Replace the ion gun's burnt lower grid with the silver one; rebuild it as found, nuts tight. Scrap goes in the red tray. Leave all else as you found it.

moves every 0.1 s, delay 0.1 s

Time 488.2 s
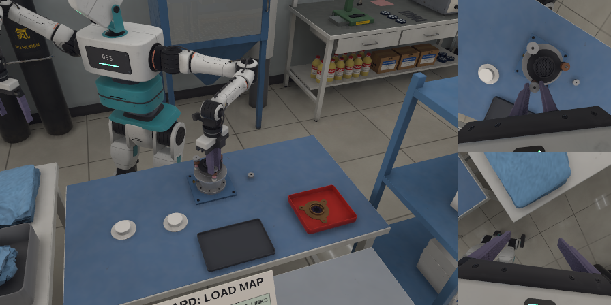C538 R282708572500600500406500535128e266617641 L487729513500600500574500567026e519661582

L500501500500555500500
L500501501500555500500
L500501501500555500500
L500501501500555500500
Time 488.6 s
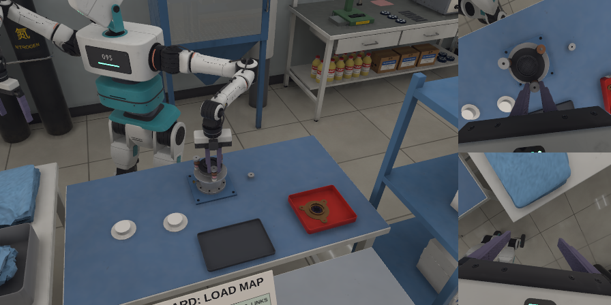C538 R282709572500600500406500535128e266617641 L487729513500600500599500490025e519661582

L500501500500554500500e499502501
Re502497499 L501501500500554500500
L501501500500555500500
L501501500500555500500
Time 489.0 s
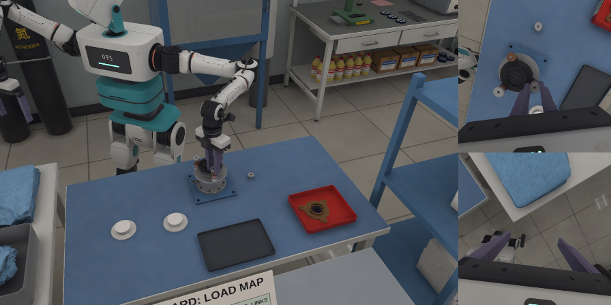C538 R282708572500600500406500535128e267616641 L487729513500600500559500419025e519661582

L501501500500555500500e500503501
L501501500500555500500
L501501500500555500500
L501501500500555500500
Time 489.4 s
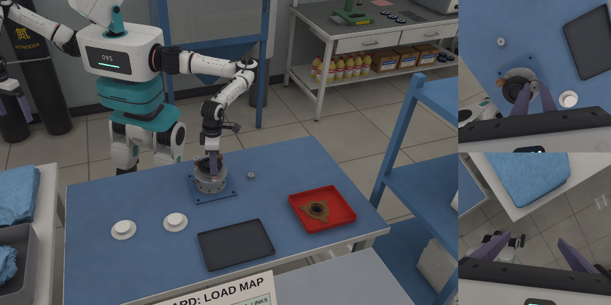C538 R282709572500600500406500535128e267616641 L487729513500600500479500402025e519661582

L501501500500554500500
L501501500500554500500
L501501500500555500500
L501501499500555500500
